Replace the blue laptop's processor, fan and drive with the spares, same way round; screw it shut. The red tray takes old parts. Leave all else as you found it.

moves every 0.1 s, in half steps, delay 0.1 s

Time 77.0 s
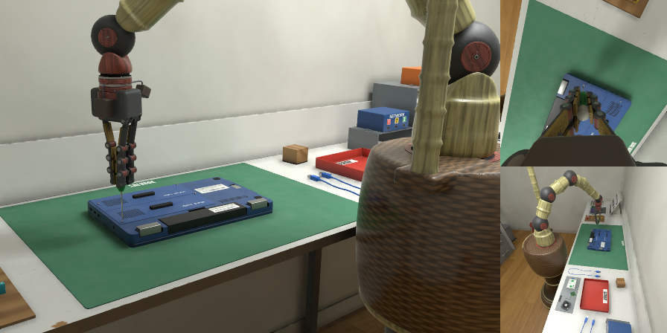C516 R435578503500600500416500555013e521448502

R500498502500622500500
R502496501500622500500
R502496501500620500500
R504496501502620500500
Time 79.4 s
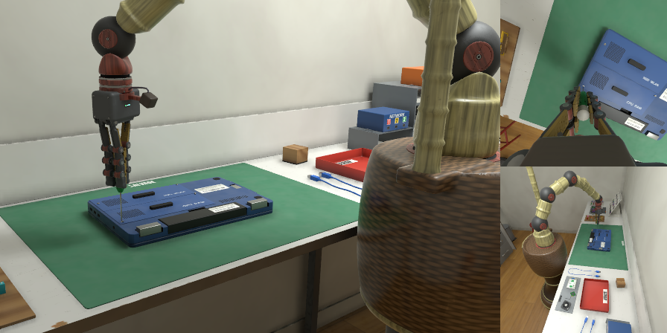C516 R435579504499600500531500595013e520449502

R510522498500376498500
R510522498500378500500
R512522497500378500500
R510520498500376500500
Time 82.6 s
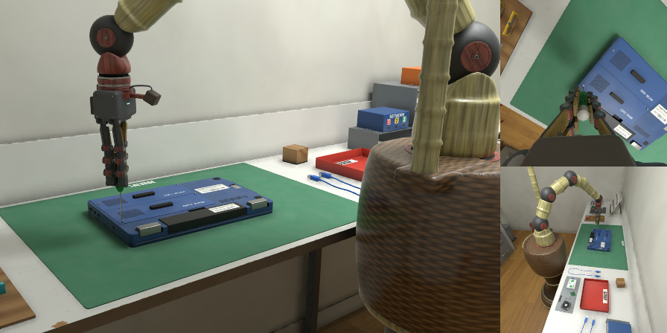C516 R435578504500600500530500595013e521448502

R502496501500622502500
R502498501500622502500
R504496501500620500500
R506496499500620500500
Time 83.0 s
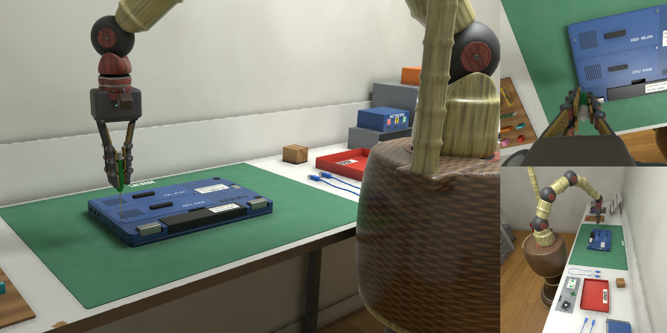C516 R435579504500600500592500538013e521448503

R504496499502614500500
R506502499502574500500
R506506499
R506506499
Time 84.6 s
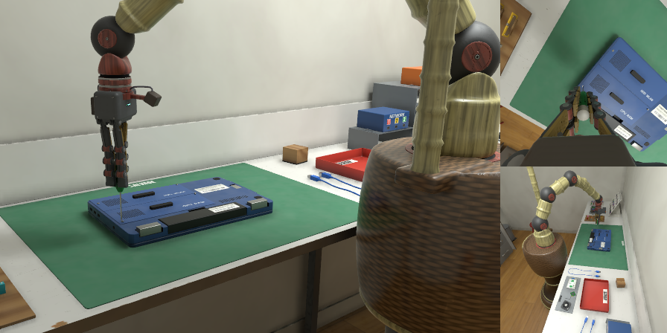C516 R434579504499600500510500600013e521449502

R507506496500376498500
R507506496500376498500
R508506498498376499500
R510506498498376499500
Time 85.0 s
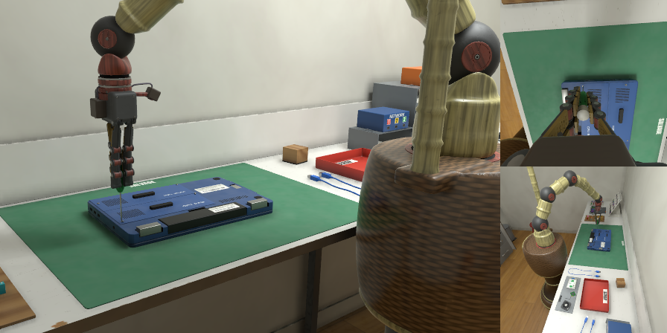C516 R434579504499600501431499572013e521448502

R510506498500376498500
R510506498500378498500
R508506498500378498500
R508506500500376498500
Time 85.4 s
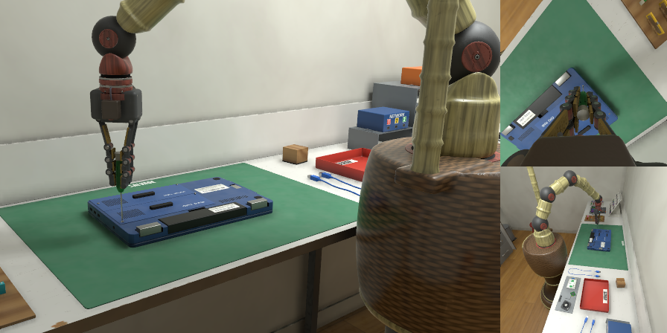C516 R435579503499600500400499505013e521448502

R508506500500376498500
R508506500500376498500
R508506500502376500500
R509504502502384500500
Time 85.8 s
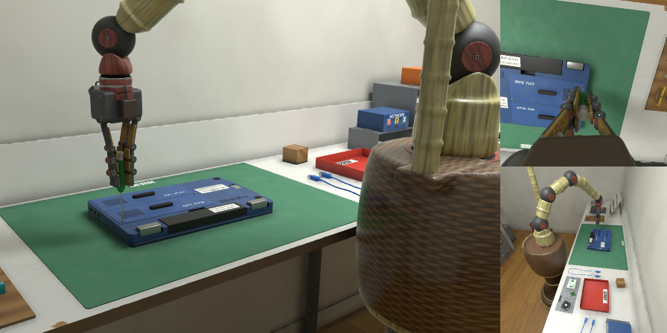C516 R435579503500600499440499420013e521448502

R507498503500424500500
R503492503500476498500
R502492501501542498500
R501492498502590500500
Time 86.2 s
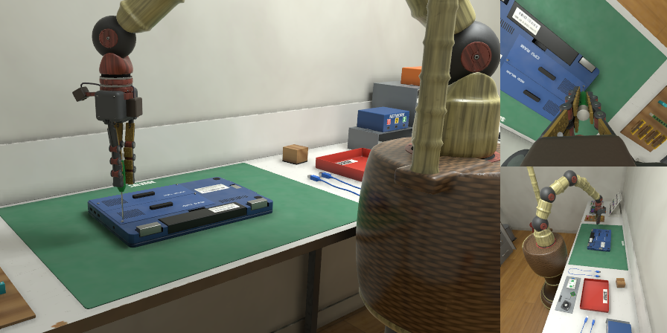C516 R435579504500600499475500403013e521448503

R503494497502614501500
R503494497500620502500
R502496500500622500500
R502498500500622500500
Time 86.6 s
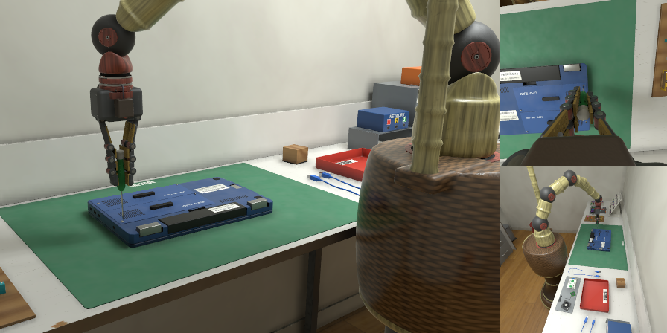C516 R435578503500600500413500451013e521448502

R502498500500620500500
R502496500500620500500
R502494500500620500500
R502494500502620500500
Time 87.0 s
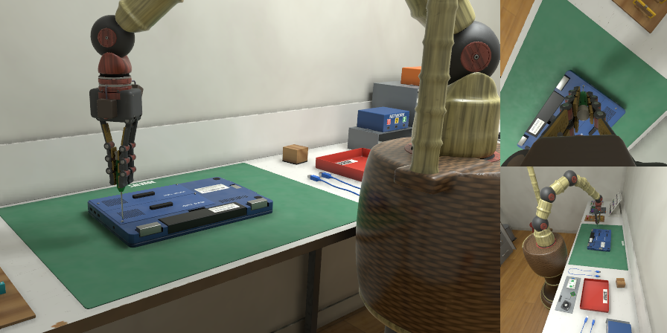C516 R435578503500600500406500535013e521448502

R502496500502620500500
R502498501500622500500
R502498501500622502500
R502496501500622500500
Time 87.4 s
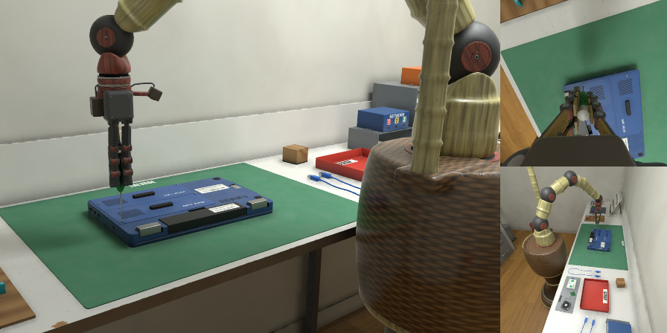C516 R434578504500600500467500594013e521448502

R502494501500620500500
R502496501500620500500
R504496501502620500500
R504496501502622500500
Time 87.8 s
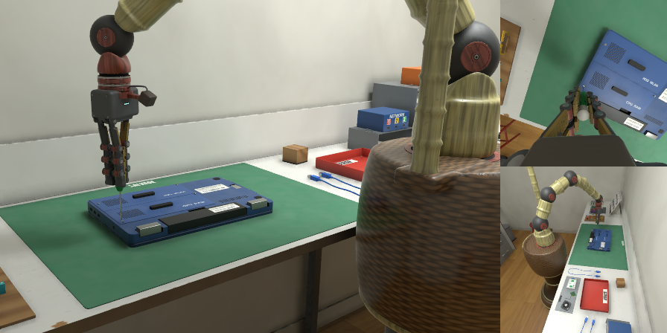C516 R434578504500600500550500587013e521448502

R504496499500622502500
R504498499500620502500
R506496501500620500500
R504496501500612500500
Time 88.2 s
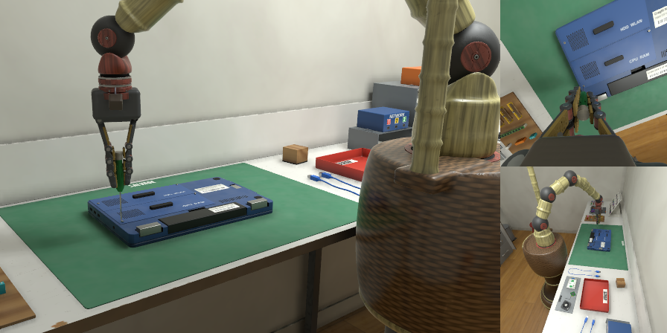C516 R435579504500600500598500518013e521448502

R504502499500572500500
R506506499500530500500
R506506499
hold
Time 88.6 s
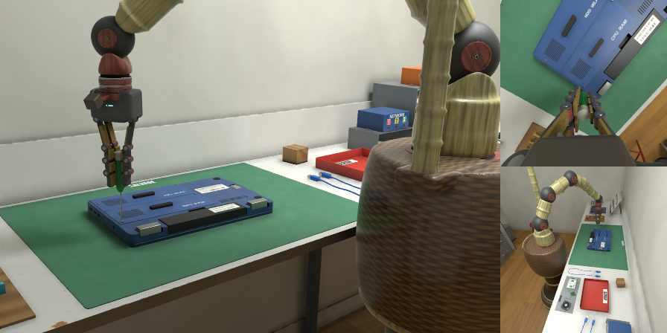C516 R435579504500600500597500474013e521448503

hold
R504494501
R504484501500498500500
R504476507
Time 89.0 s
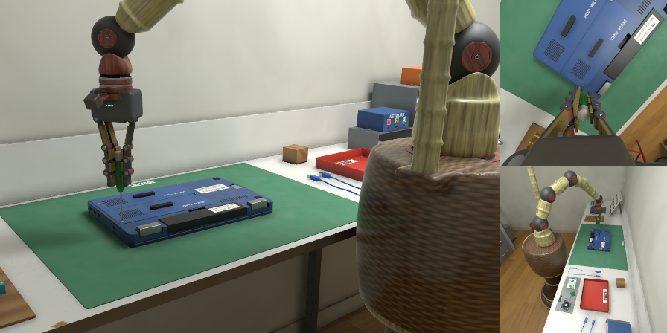C516 R435579504500600500597500474013e521448503

R507474511
R506484509
hold
hold
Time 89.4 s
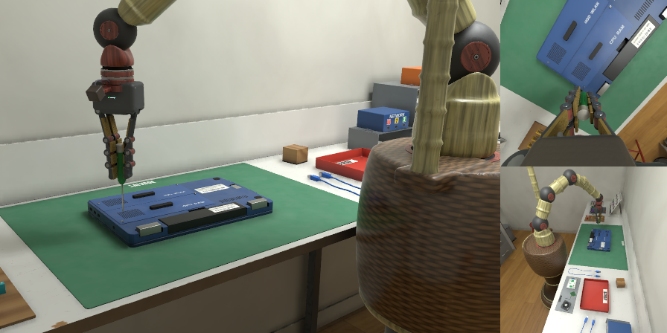C516 R435575506500600500597500475013e523446503

hold
hold
hold
hold
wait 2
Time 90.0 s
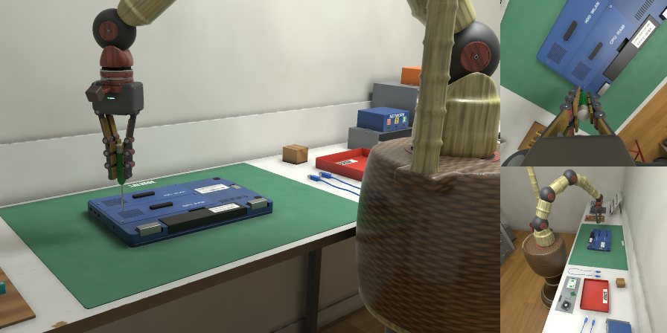C516 R435575506500600500597500475013e522446503

R503502495
R502508491
R502512489
R501512494
R505518497
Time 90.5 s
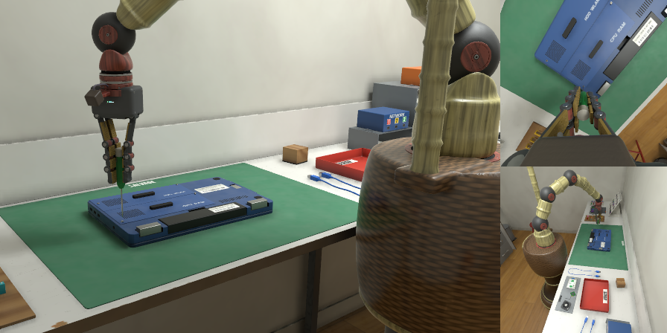C516 R435577505500600500597500475013e521448503

R510524500
R510524500
hold
hold
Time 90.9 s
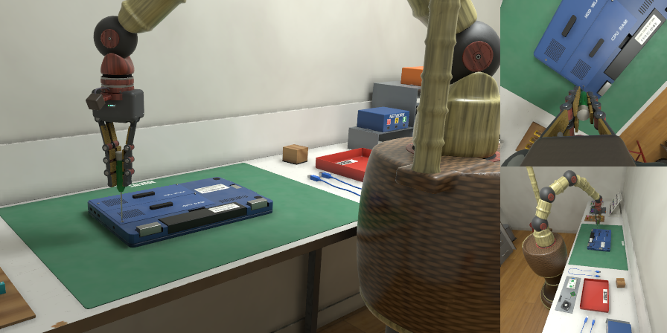C516 R435579504499600500597501475013e521448503

R508524498501452498500
R508524498500404498500
R508524498500382498500
R508524498498380499500
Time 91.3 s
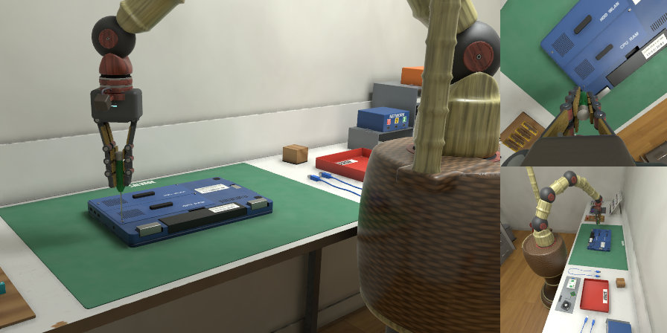C516 R435579504500600501600500507013e520449502

R510524498498378500500
R510524498498378500500
R509524496498378500500
R509524496498378499500
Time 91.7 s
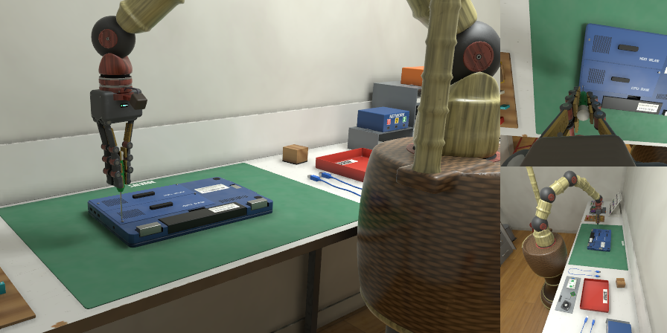C516 R435579504499600501560500580013e520449502

R509524496498376499500
R511524495498376499500
R511524495498378499500
R513524495498378499500
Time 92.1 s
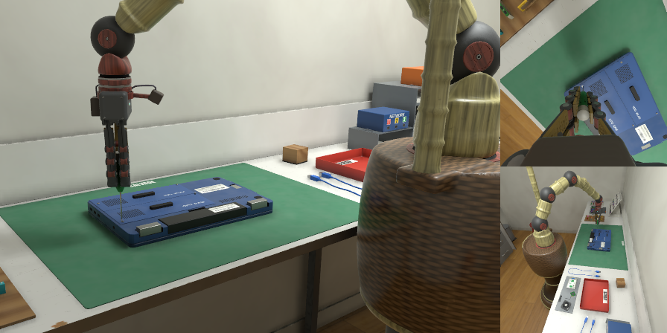C516 R434579504499600501477499597013e520449502

R513522495498378499500
R513520495498378499500
R511518495497378497500
R512514497499378496500
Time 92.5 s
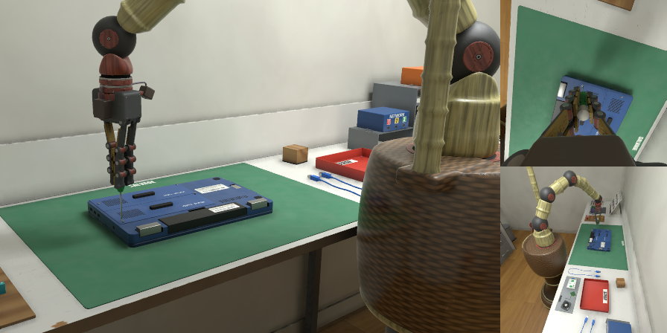C516 R434579504498600501411498546013e521449502

R512512497499378496500
R512510497499378496500
R512508499499378496500
R512506499497376497500
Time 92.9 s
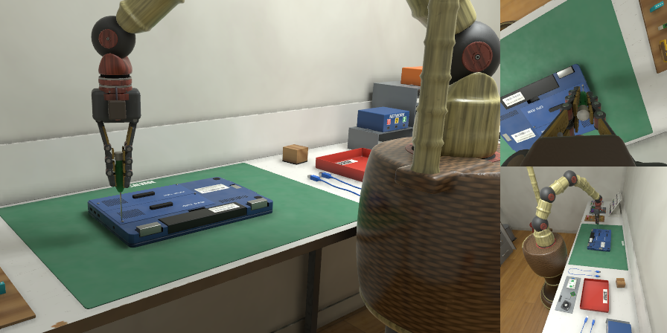C516 R434579503499600501407499462013e521448502

R511506502500376498500
R509504502500386498500
R506498501500426498500
R504492501501478498500
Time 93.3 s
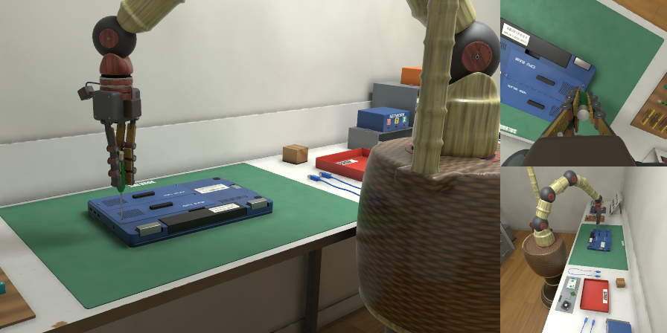C516 R435579504499600500468499405013e521448502

R504492499501542498500
R504492499500592500500
R504494499500616502500
R504494499502620501500
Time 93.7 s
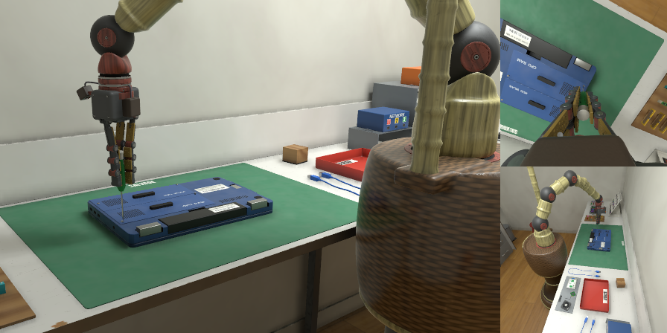C516 R435578504500600500449500414013e521448502

R501496498502620500500
R501498498500620500500
R502498500500620500500
R502496501500620500500
